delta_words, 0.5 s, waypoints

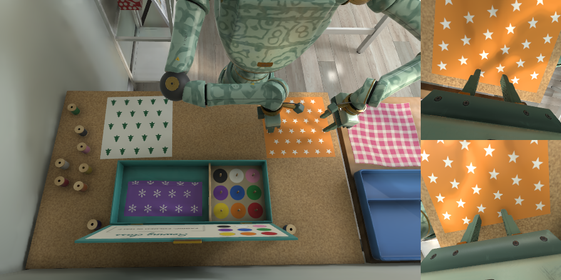R 244 823 395, 20 98 0, 4 -1 -100, 45. L 452 822 401, -22 98 -1, -2 0 100, 45. Base. Camera 842, 3 93 37, 100 -3 0

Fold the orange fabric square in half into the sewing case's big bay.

R down 8 near 1 L down 8 near 2 B500500500
